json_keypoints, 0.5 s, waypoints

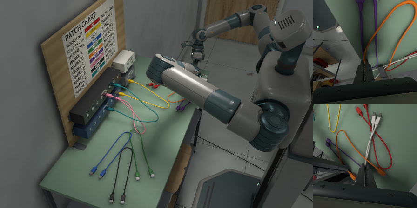R 453 -377 21, -4 41 -91, 28 -87 -40, 4. L 396 -298 22, -9 -56 -83, 98 -17 0, 4. Base. Camera 211 977 1054, 24 -70 -67, -94 -34 2
{"right": {"points": [457.0, -426.1, 130.4, 449.4, -366.8, 25.6, 456.1, -387.9, 16.0]}, "left": {"points": [407.4, -231.5, 121.5, 407.7, -300.3, 22.5, 384.4, -296.2, 22.4]}, "base": [0.0, 0.0, 0.000]}

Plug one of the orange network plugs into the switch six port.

{"right": {"points": [458.0, -426.6, 128.2, 450.7, -368.2, 23.1, 456.4, -385.8, 14.9]}, "left": {"points": [406.7, -233.0, 122.6, 405.8, -299.3, 22.1, 386.1, -295.8, 22.0]}, "base": [0.1, 0.0, 0.000]}
